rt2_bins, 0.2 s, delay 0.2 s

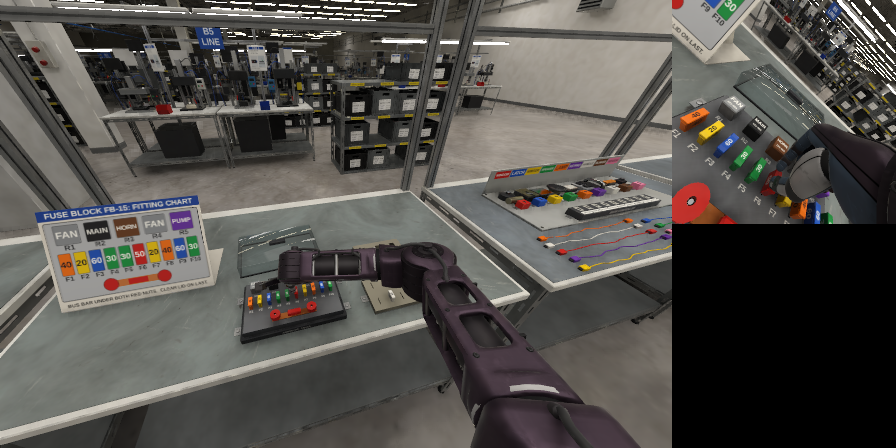R 578 -5 80, 0 0 -100, 100 1 0, 2, tips 12 29 104, 13 50 105, 5 37 63, -8 34 55, -18 33 50. Base. Head -14 35. Camera 137 -22 606, 79 -20 -58, -25 -97 0

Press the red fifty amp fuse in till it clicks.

0 128 128 116 128 128 128 249 128 128 128 128 128 128 128 128 128 128 128 128 128 128 128 128 128 128 128 128
